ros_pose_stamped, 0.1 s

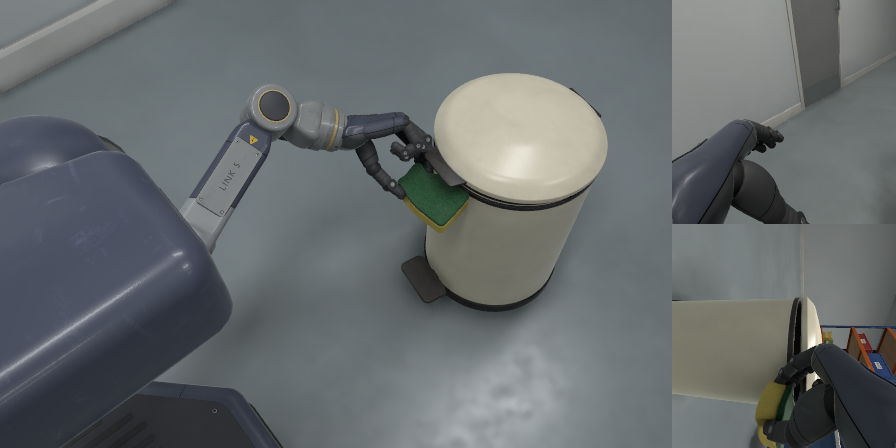R 159 -627 338, -74 -15 -66, 8 -99 14, 36, tips 15 15 125, 24 66 126, 7 67 127, -10 41 65, -21 40 58. L 358 45 489, 2 -58 -81, -84 43 -33, 96, tips 15 12 123, 21 -106 124, 4 -106 125, -13 -107 122, -28 -104 102. Camera -236 -241 1068, 46 -28 -84, -62 -78 -8
right_pose: {position: {x: 0.1588, y: -0.6267, z: 0.3385}, orientation: {x: 0.910, y: 0.010, z: -0.406, w: 0.079}}
right_gripper: {position: 0.0364}
right_thumb: {thumb_x: 0.0150, thumb_y: 0.0152, thumb_z: 0.1250}
right_index: {index_x: 0.0239, index_y: 0.0664, index_z: 0.1258}
right_middle: {middle_x: 0.0072, middle_y: 0.0667, middle_z: 0.1267}
right_ring: {ring_x: -0.0099, ring_y: 0.0407, ring_z: 0.0651}
right_little: {little_x: -0.0215, little_y: 0.0396, little_z: 0.0582}
left_pose: {position: {x: 0.3580, y: 0.0446, z: 0.4890}, orientation: {x: 0.457, y: -0.836, z: 0.273, w: 0.135}}
left_gripper: {position: 0.0960}
left_thumb: {thumb_x: 0.0150, thumb_y: 0.0120, thumb_z: 0.1231}
left_index: {index_x: 0.0211, index_y: -0.1056, index_z: 0.1242}
left_middle: {middle_x: 0.0040, middle_y: -0.1062, middle_z: 0.1253}
left_ring: {ring_x: -0.0126, ring_y: -0.1069, ring_z: 0.1215}
left_little: {little_x: -0.0281, little_y: -0.1044, little_z: 0.1022}

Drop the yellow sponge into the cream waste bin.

right_pose: {position: {x: 0.1583, y: -0.6272, z: 0.3525}, orientation: {x: 0.911, y: 0.010, z: -0.405, w: 0.074}}
right_gripper: {position: 0.0213}
right_thumb: {thumb_x: 0.0152, thumb_y: 0.0235, thumb_z: 0.1241}
right_index: {index_x: 0.0239, index_y: 0.0626, index_z: 0.1253}
right_middle: {middle_x: 0.0066, middle_y: 0.0623, middle_z: 0.1253}
right_ring: {ring_x: -0.0099, ring_y: 0.0408, ring_z: 0.0653}
right_little: {little_x: -0.0212, little_y: 0.0396, little_z: 0.0582}
left_pose: {position: {x: 0.3580, y: 0.0448, z: 0.4890}, orientation: {x: 0.457, y: -0.836, z: 0.274, w: 0.135}}
